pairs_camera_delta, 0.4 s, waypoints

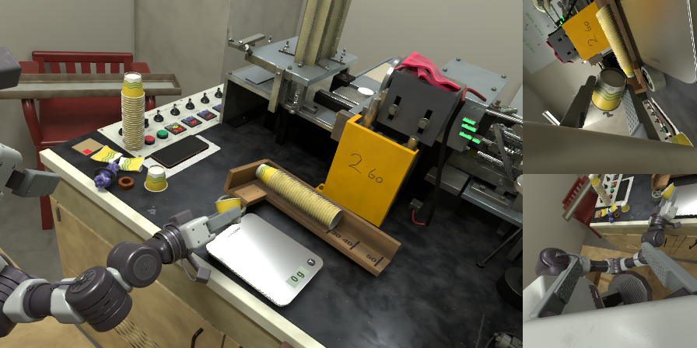R -275 -15 421, -20 4 98, 88 44 16, 104. L -64 82 847, 67 -31 67, -63 24 74, 45. Camera 683, 18 -78 -60

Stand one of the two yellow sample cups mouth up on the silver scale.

R: position x=+0 y=+0 z=+1 | L: position x=+56 y=+52 z=-21 rotation rx=+29.6 ry=-6.6 rz=+25.5 grip=-1
